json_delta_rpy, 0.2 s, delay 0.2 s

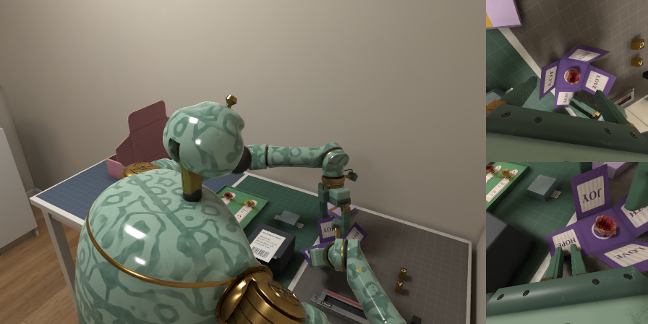R 496 -28 17, 32 63 -71, 89 -46 0, 15. L 593 5 79, -9 -27 -96, -31 -91 29, 110. Base. Camera -163 -506 779, 53 69 -49, 80 -61 1

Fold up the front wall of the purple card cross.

{"right": {"position": {"x": 0.0, "y": -0.3, "z": 0.0}}, "left": {"position": {"x": -9.0, "y": -26.0, "z": -1.2}, "rotation": {"roll": 0.7, "pitch": -0.2, "yaw": 0.0}}}
